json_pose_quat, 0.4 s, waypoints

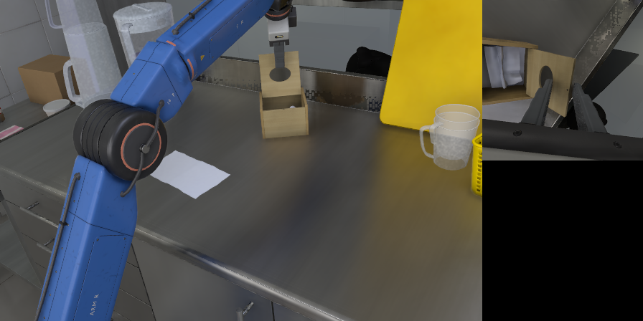R 1153 21 1024, 42 33 -85, 66 53 53, 36. Camera 222 -695 1432, 61 59 -52, 64 -76 -11
{"arm": {"position": [1.153, 0.021, 1.024], "rotation": [0.119, 0.417, 0.865, 0.251], "gripper": 0.036}}

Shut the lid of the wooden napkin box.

{"arm": {"position": [1.143, 0.015, 1.025], "rotation": [0.118, 0.413, 0.867, 0.252]}}
